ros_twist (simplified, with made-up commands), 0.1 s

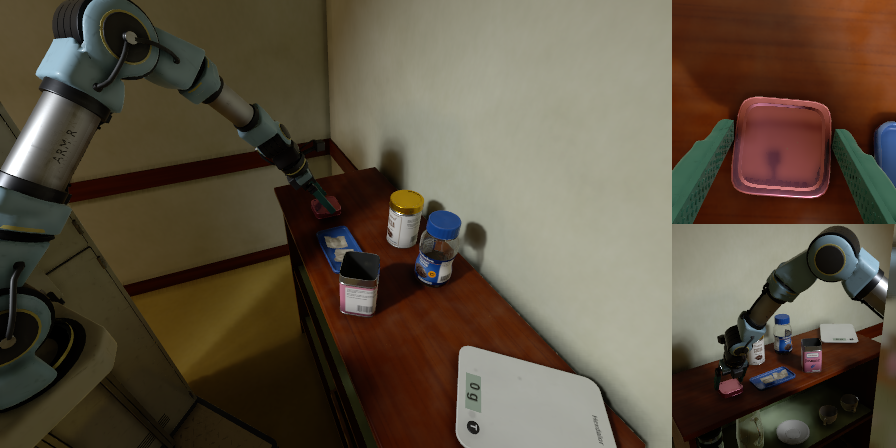R 810 -295 42, 36 -37 -85, -73 -68 -1, 77. Camera 135 -647 565, 70 34 -63, 42 -91 -2

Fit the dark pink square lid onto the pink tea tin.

twist: {linear: {x: -0.078, y: -0.050, z: 0.159}, angular: {x: -0.01, y: 0.00, z: -0.31}}
gripper: {position: 0.067}
